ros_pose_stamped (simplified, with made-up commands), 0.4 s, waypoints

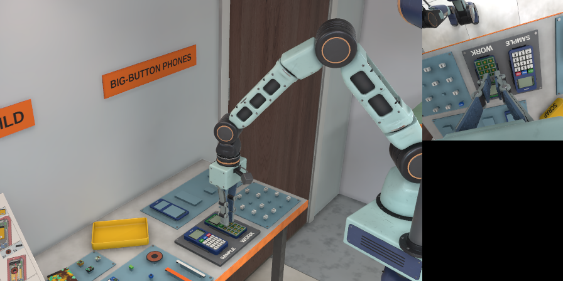R 405 286 54, 0 0 -100, -17 98 0, 12. Base. Camera -467 1121 898, 67 -59 -44, -66 -75 0
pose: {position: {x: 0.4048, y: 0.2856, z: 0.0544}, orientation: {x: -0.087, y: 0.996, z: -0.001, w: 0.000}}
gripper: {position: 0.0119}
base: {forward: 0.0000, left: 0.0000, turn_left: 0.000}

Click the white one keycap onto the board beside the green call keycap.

pose: {position: {x: 0.4040, y: 0.2893, z: 0.0484}, orientation: {x: -0.087, y: 0.996, z: 0.001, w: 0.000}}
gripper: {position: 0.0001}
base: {forward: 0.0001, left: 0.0001, turn_left: 0.000}
